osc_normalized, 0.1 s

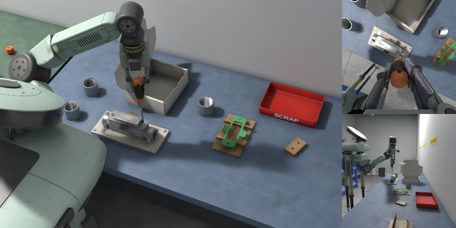R 575 -58 247, -1 0 -100, 47 -88 0, 31. Base. Camera -346 -634 1249, 61 31 -72, 41 -91 -5

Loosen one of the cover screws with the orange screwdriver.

[-0.001, 0.001, -0.004, 0.003, -0.001, -0.343, 1.00, 0.000, 0.000, 0.000]
